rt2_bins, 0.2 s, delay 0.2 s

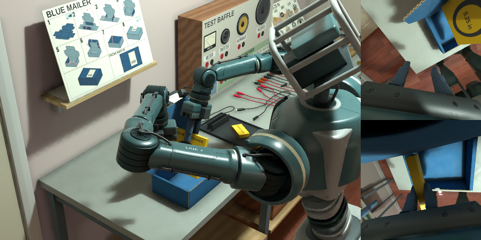R 453 -9 995, -2 40 -92, 0 -92 -40, 15. L 435 177 1022, 0 1 -100, -72 -70 -1, 50. Base. Camera -376 1104 1858, 53 -68 -50, -79 -61 -1

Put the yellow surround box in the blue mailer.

0 129 128 109 143 128 126 225 128 128 128 128 128 128 140 128 128 128
